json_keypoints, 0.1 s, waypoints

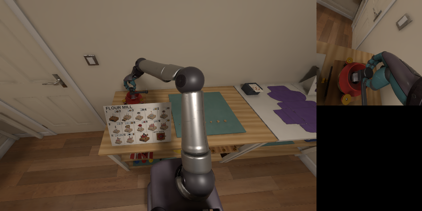R 643 304 236, -1 0 -100, 46 89 -1, 30, tips 14 24 124, 23 69 125, 6 69 125, -10 40 65, -22 39 58. Base. Camera 20 148 758, 65 -5 -76, -8 -100 0
{"arm": {"points": [643.5, 304.0, 356.2, 631.4, 281.5, 236.4, 654.4, 325.8, 236.1], "thumb": [14.3, 23.8, 123.9], "index": [23.4, 68.7, 124.6], "middle": [6.3, 68.7, 124.8], "ring": [-9.7, 40.0, 65.2], "little": [-21.5, 39.2, 58.3]}, "base": [0.0, 0.0, 0.000]}

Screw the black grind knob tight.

{"arm": {"points": [643.7, 303.7, 356.2, 629.3, 293.8, 236.3, 656.5, 313.4, 236.1], "thumb": [17.2, 45.1, 118.0], "index": [22.5, 59.3, 122.7], "middle": [5.9, 58.2, 120.8], "ring": [-9.7, 40.0, 61.1], "little": [-20.4, 40.1, 55.3]}}
